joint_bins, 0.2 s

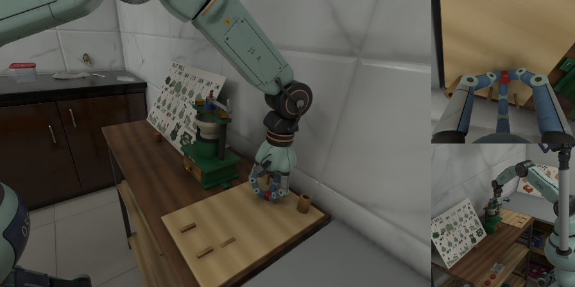R joints 18 54 70 3 48 -100, 572 -198 28, 0 0 -100, 17 99 0, 16, tips 0 -13 146, 15 9 146, -15 8 146. Torso joints 271. Base. Camera 196 -485 394, 51 73 -45, 83 -55 4

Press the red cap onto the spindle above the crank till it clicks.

128 128 128 128 128 128 2 128 128 128 128 128 128 128 128 128 128 128 128 128
